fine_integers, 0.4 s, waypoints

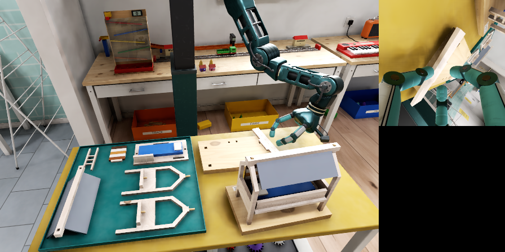R 195 -429 53, -81 -16 -57, -56 -12 82, 31, tips 0 -23 152, 20 12 153, -21 12 153. Base. Camera -162 -1041 619, 5 79 -61, 100 -9 -4
19516,-42880,5269,17743,-14420,-7602,3056,0,-2348,15236,2041,1178,15276,-2052,1185,15282,0,0,0

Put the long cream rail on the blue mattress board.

19517,-42897,4157,17722,-14412,-7553,3041,0,-2303,15228,2045,1149,15280,-2056,1156,15286,-12,0,-1
